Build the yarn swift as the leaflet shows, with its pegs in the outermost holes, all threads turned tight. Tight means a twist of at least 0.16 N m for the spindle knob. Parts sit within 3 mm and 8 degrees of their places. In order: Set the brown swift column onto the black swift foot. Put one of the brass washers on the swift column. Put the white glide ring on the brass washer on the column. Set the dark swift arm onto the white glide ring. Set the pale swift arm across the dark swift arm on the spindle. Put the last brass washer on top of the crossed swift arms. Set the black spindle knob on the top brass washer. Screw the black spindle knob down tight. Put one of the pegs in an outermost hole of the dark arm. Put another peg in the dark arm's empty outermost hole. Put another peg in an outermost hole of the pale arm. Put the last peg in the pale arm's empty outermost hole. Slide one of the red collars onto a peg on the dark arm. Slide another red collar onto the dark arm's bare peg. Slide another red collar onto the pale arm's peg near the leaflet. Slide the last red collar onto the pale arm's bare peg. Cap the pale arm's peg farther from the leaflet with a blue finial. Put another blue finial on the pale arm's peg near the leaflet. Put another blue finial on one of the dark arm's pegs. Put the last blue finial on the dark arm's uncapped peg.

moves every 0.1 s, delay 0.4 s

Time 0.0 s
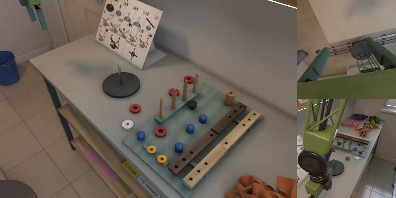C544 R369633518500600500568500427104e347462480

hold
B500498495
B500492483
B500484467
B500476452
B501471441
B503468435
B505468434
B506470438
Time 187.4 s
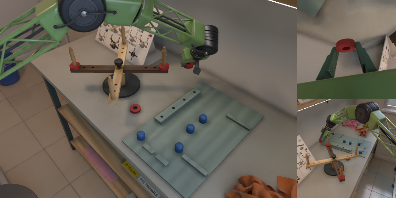C544 R539665488485582555404501473046e448565421

R456479517500496500500
R453483519500496500500
R452486519500496501500
R451489519500497501500
R451489519500497500500
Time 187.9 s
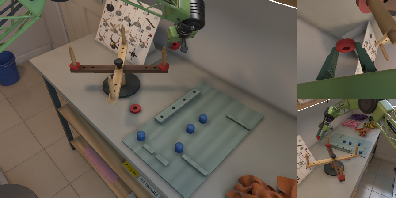C544 R522648495481582554406501466046e437549424

R451489519500496500500
R452490519499496500500
R453489519500496500500
R454488518500497501500
R459490516500497501500
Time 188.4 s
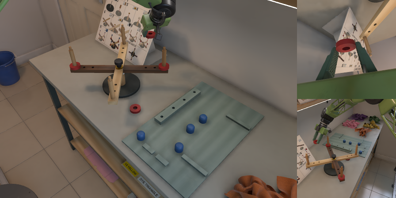C544 R494640506478582553408501460046e421531430

R468493513
R479496508500499500500
R489498504
R496498502
hold
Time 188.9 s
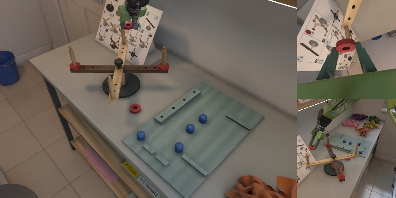C544 R468635517474582552411501454046e403517435

R500500500
hold
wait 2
R498501509
R496502518
R495505524
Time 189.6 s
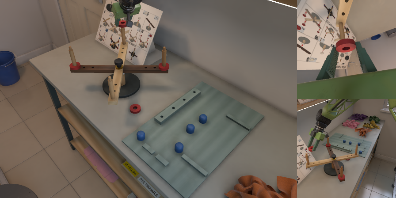C544 R465634518474582552411501454046e401516436

R496506523
R498509515
R499511507
R499512502
R499512501
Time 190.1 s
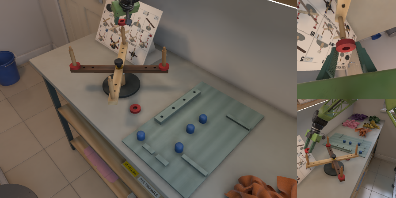C544 R463636527474582551411500454046e401519442

R500512500
R500511500
R500508500
hold
R500501500
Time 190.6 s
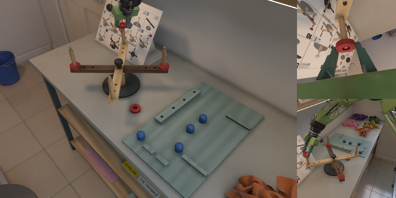C544 R463642529474582552411500454046e403521444

hold
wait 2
R501510500
R501520500
R500526500
R499525500
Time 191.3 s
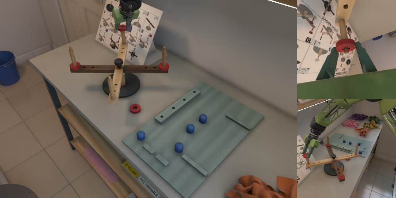C544 R463645529474582552411501454046e404523445

R500526500
R500526500
R500520499
R500514499
R500508500
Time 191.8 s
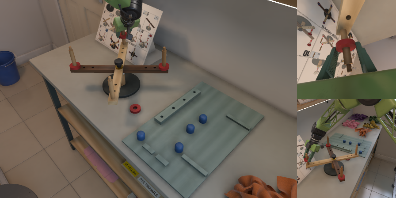C544 R463656529474582552411501454046e407528447

R500503501500499500513
R500500500
hold
hold
hold
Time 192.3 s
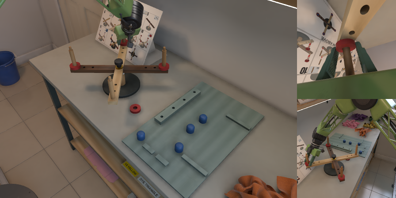C544 R463665529474582551411500454046e411533450

hold
R503491495
R506481488
R509473483
R510470480500499500500
R511467473500494500500
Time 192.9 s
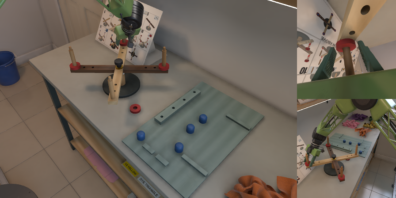C544 R463665529473582551412500453059e411533450

R511468465500488500500
R511478460499485501500
R509487456499485500500
R508498452500484500500
R506507450500484500500
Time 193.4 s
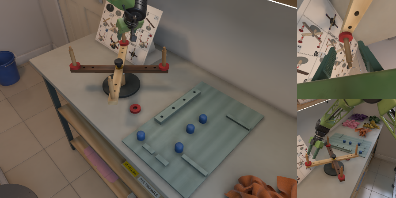C544 R468650519472582550413501450059e409525440

R506515450500484501500
R504516449500485501500
R505517448499486500500
R504518449499486500500
R505518449500486500500
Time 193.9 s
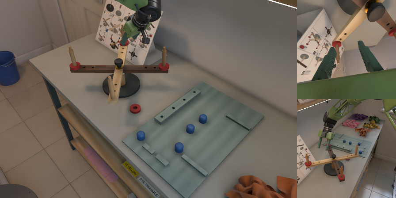C544 R473645493459582540432501427059e415524428

R505519449500486500500
R505520450499485500500
R505523452499484500500
R504530458499484500500
R503535465499484500500
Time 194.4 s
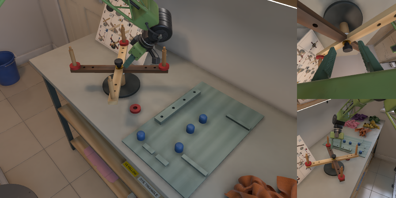C544 R475655462448582526457501410059e425530416

R503541477499485500500
R502543485500488499500
R501531493500492499500
R500514498499496500500
R500505500499498500500
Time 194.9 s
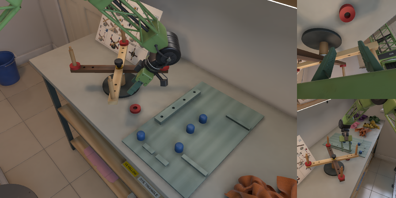C544 R477669440443582511482500402059e433537411

R500502500
hold
hold
R500510501
R500519501
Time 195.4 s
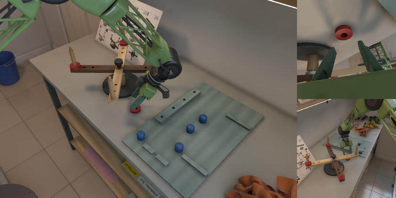C544 R478682436442582502496500400059e439546413

R500522501
R500517500
R500511500
R500505500
R500501500
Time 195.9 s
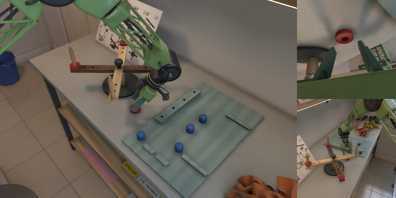C544 R478688436442582502496500400059e441550414

R500501500500500500483
hold
hold
hold
hold
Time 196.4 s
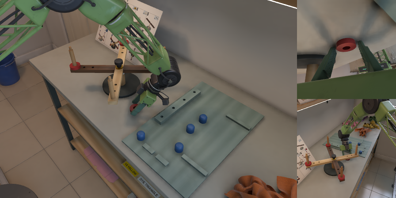C544 R478692436442582502496500400059e442552414

hold
R500500500500500500493
R500500500500500500504
hold
hold
hold
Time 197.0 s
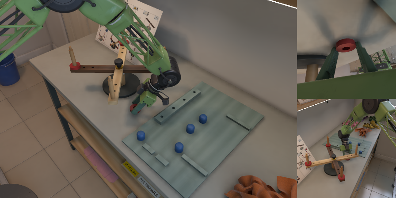C544 R478692436443582502496500400047e443552414

hold
R500490500
R500479499500499500500
R500465499500496500500
R499456499500494500500
R498452497500493500500
R498451496500492500500
R498452495500492501500
